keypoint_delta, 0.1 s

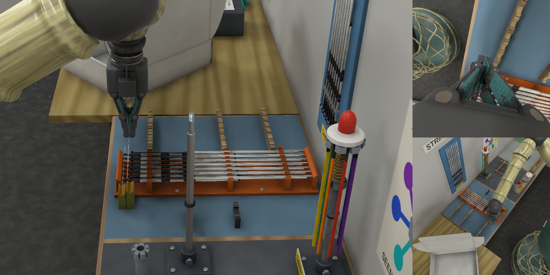R -139 743 1194, 0 100 0, 100 0 6, 0. Camera 820, 2 54 84, 100 -3 0

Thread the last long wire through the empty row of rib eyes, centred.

R500500502495500499504500500
